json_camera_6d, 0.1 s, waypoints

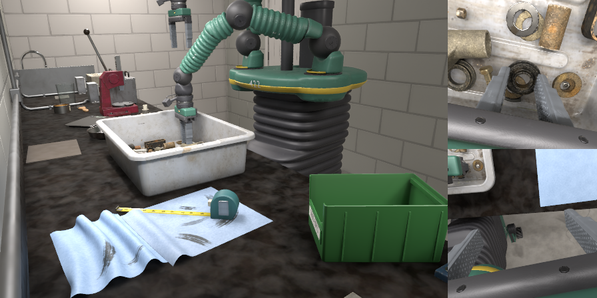R -182 -447 1488, 3 95 31, -62 -22 75, 110. L -147 -27 1383, 3 95 31, -47 -26 84, 35. Base. Camera 420, -3 -95 -31
{"right": {"position": [-0.182, -0.447, 1.488], "rotation": [-0.783, 0.217, -0.582, -0.621, -0.223, 0.752], "gripper": 0.110}, "left": {"position": [-0.147, -0.027, 1.383], "rotation": [-0.882, 0.170, -0.440, -0.471, -0.257, 0.844], "gripper": 0.035}, "base": [0.000, 0.000, 0.000]}

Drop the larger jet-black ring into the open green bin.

{"right": {"position": [-0.182, -0.447, 1.488], "rotation": [-0.783, 0.216, -0.583, -0.621, -0.224, 0.752], "gripper": 0.110}, "left": {"position": [-0.147, -0.027, 1.383], "rotation": [-0.882, 0.170, -0.440, -0.471, -0.257, 0.844], "gripper": 0.003}, "base": [0.000, 0.000, 0.000]}
